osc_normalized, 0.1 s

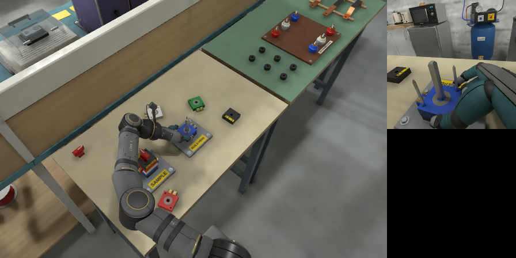R 468 -274 37, 3 -79 -61, -100 -3 -1, 34, tips 12 7 105, 12 69 105, 5 38 53. Base. Camera 22 169 950, 39 -42 -82, -72 -69 1

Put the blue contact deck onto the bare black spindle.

[0.001, 0.003, 0.010, 0.000, 0.000, 0.000, 0.09, -0.002, -0.016, 0.000, 0.000, 0.000, 0.000, 0.000, 0.000, 0.000, 0.000, 0.000, 0.000]
